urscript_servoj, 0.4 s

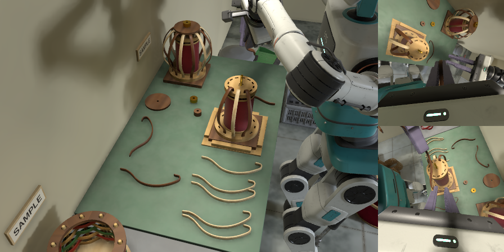R joints 116 65 -96 122 -55 70 -3, 367 -132 291, 3 55 -84, 86 -44 -25, 21. L joints 127 38 -98 114 -51 56 -83, 366 -23 359, 7 -60 -80, 38 -73 57, 11. Torso joints 364. Base. Camera 412 1019 958, 10 -73 -68, -99 -13 -1
servoj([2.0209, 1.1315, -1.6678, 2.1215, -0.9576, 1.2268, -0.0519]) # right
rq_move(213) # right
servoj([2.2235, 0.6613, -1.7061, 1.9936, -0.8837, 0.9778, -1.4515]) # left
rq_move(232) # left
set_torso([0.364])
set_base([0.000, 0.000, 0.0000])

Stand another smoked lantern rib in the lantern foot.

servoj([2.0531, 1.1201, -1.8987, 2.2696, -1.2271, 1.2315, 0.6072]) # right
servoj([2.4952, 0.5061, -1.8542, 1.8886, -0.6707, 1.1858, -0.7966]) # left
rq_move(255) # left
